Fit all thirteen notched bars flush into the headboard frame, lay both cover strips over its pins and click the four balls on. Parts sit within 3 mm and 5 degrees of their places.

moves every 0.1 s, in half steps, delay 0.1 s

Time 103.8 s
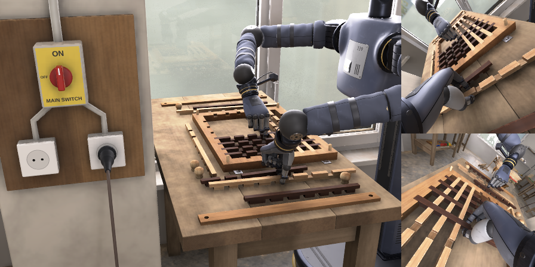C522 R556643601512599498521495402002t515535624i516559625m507545562r490543556l478542551e555577700 L557644524500600500518500402002t515466624i516442625m507456566r490460558l479460553e633576491

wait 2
Rt500507498i501493498 Lt502486496m500499498r499499499l500499499
Rt500499500i500499500
Rt500498500i500501500
Rt500497500i500503500 Lr500498499
Rt500497500i500504500
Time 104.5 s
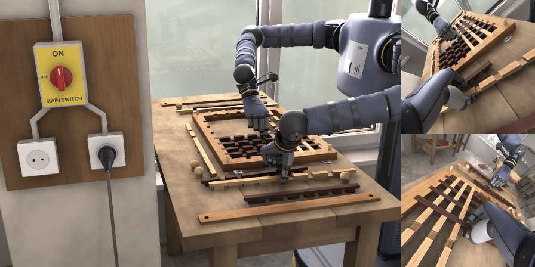C522 R555643601512599498521495402004t515533624i516560626m507545562r490543556l478542551e555577700 L557644524500600500518500402002t515466624i516442625m507455562r490459556l478458551e633576491

Rt500497500
Ri499503500m500500502r500499502l500499501
R502500501m500497504r500497503l501498505
Rt500499500m500499505r500498506l500499504
Rm499499508r500499504l501498504
